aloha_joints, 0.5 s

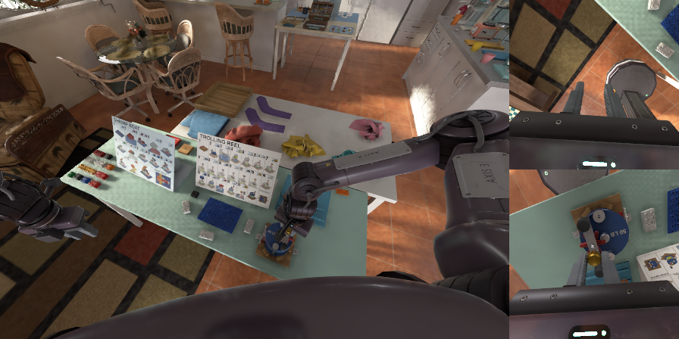R joints 88 43 -122 121 -61 -19 -152, 328 -163 213, 0 0 -100, 69 72 0, 22. L joints 96 89 -104 108 -82 -3 -69, 370 451 322, 0 0 -100, 4 -100 0, 31. Torso joints 930. Base. Camera 129 -9 853, 60 -9 -79, -15 -99 0
[1.669, 1.561, -1.815, 1.888, -1.426, -0.049, -1.204, 0.28, 1.529, 0.749, -2.125, 2.116, -1.072, -0.324, -2.658, 0.20, 0.930, 0.000, 0.000, 0.000]

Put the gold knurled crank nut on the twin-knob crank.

[1.669, 1.562, -1.815, 1.889, -1.426, -0.050, -1.204, 0.28, 1.457, 0.730, -2.155, 2.047, -0.995, -0.367, -2.719, 0.16, 0.930, 0.000, 0.000, 0.000]
